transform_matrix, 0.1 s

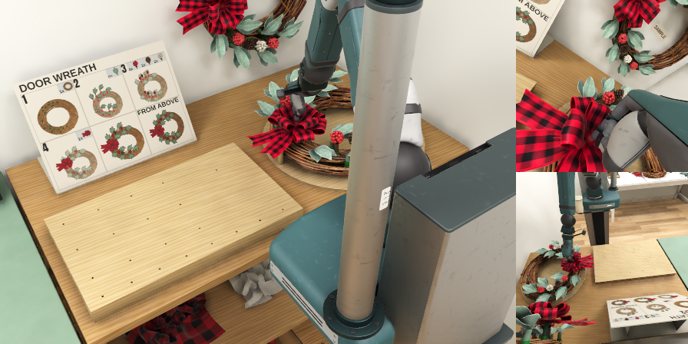R 578 -191 105, 0 0 -100, 93 -37 0, 0, tips 21 44 80, 17 48 124, 6 44 75. Base. Camera -412 541 940, 66 -40 -64, -54 -84 -3
matrix: 0.370 0.929 -0.002 0.578 0.929 -0.370 -0.001 -0.191 -0.002 -0.001 -1.000 0.105; gripper: 0.000; thumb: 0.021 0.044 0.080; index: 0.017 0.048 0.124; middle: 0.006 0.044 0.075
base: 0.000 0.000 0.000

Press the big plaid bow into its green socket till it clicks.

matrix: 0.369 0.929 -0.002 0.576 0.929 -0.369 0.000 -0.191 -0.001 -0.002 -1.000 0.095; index: 0.017 0.048 0.125
